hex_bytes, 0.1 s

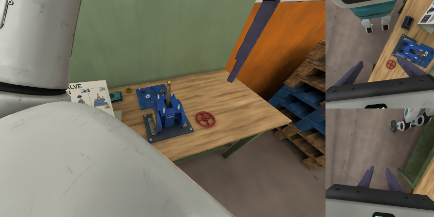R 650 204 -219, 0 100 0, -44 0 90, 45. L 197 120 151, 0 100 0, -76 0 64, 128. Base. Head 40 49. Camera 1332, 0 75 66, 100 0 0

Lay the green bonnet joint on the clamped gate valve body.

800800800800800800A5180187783F8007FF81D000800800800800800
